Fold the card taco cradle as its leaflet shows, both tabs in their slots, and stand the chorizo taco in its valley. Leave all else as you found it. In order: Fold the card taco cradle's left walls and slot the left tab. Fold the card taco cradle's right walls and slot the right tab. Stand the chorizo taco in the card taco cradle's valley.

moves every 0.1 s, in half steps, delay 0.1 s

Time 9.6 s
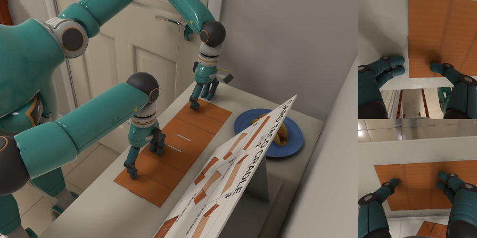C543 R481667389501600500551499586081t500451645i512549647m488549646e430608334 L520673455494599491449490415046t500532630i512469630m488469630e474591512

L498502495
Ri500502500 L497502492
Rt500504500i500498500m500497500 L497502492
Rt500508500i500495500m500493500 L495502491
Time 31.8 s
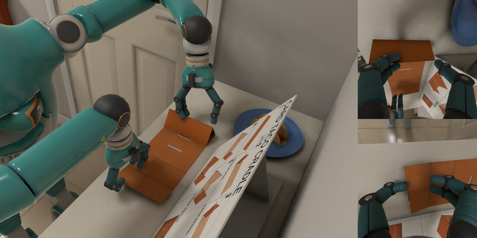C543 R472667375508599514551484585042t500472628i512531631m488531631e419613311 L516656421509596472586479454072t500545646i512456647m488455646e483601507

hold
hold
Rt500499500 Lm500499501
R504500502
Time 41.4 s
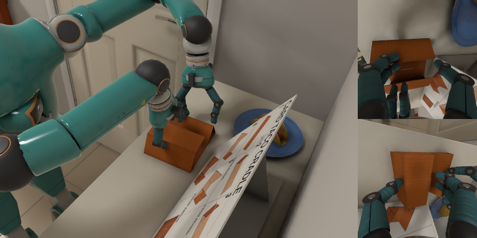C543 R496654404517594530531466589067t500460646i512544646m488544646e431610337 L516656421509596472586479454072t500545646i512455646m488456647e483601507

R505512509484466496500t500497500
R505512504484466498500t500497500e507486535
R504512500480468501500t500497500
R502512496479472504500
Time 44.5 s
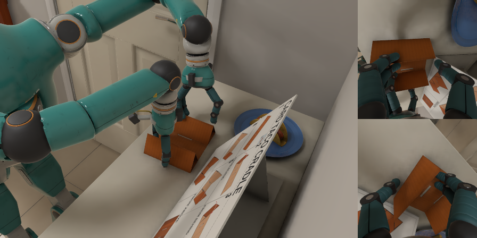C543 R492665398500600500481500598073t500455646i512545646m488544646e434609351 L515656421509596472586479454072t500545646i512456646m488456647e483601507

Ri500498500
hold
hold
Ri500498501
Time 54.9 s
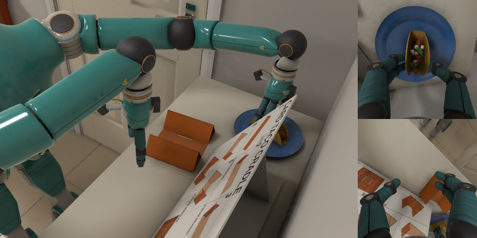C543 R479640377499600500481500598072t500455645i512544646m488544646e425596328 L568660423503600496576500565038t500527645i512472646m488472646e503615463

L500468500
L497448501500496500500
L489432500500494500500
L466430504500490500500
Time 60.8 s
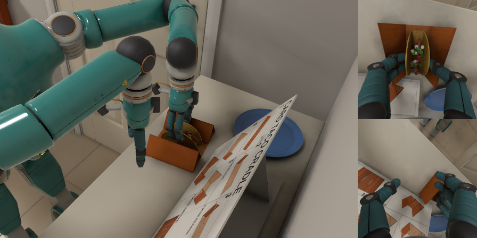C543 R479640377499600500481500598072t500455645i512544646m488544646e425596328 L504660411505600498541500591039t500528645i512472647m488472647e496609487

hold
hold
hold
Lt500502500i500498500m500498500
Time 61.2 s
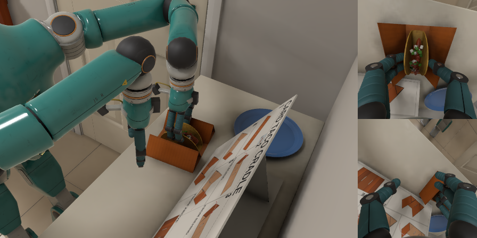C543 R479640377499600500481500598072t500455645i512544646m488544646e425596328 L504661411505600498541500591046t500531645i512468647m488468647e496609487

L500494500m500499500
L500486500t500505500i500496500m500496500
L500470500t500505500i500496500
L499450502t500505500i500496500m500496500
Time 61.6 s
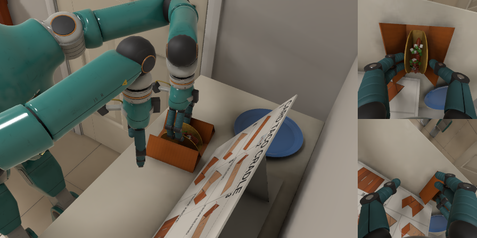C543 R479640377499600500481500598072t500455645i512544646m488544646e425596328 L504658411505600498541500591051t500534645i512466647m488466647e496608487

L500422500t500504500i500497500m500497500
L500404500
Re500500500 L498410499e500466485
L498430499e496464490
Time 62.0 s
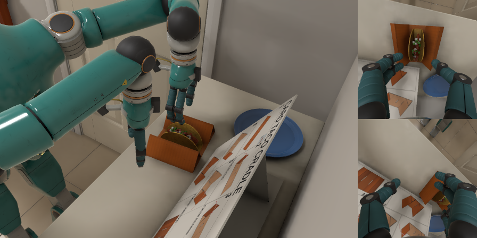C543 R479640377499600500481500598072t500455645i512544646m488544646e425596328 L504641411505600497540500591059t500539645i512463647m488463647e496603486

L500462500e497474492
Le497490501
L500500500
hold
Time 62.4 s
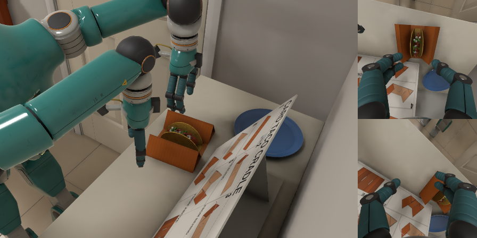C543 R479640377499600500481500598072t500455645i512544646m488544646e425596328 L504634411505600498540500591059t500539645i512462647m488463647e496598484

hold
hold
hold
hold
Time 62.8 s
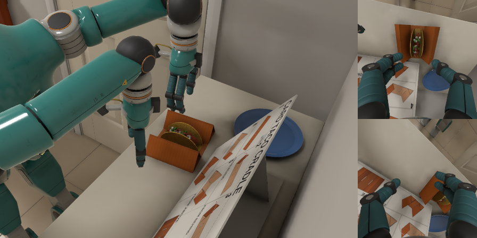C543 R479640377499600500481500598072t500455645i512544646m488544646e425596328 L504633411505600498540500591059t500539645i512462647m488463647e496598484

hold
hold
hold
hold
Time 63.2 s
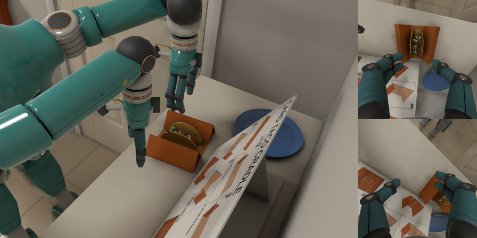C543 R479640377499600500481500598072t500455645i512544646m488544646e425596328 L504634411505600498540500591059t500539645i512462647m488463647e496598484

done
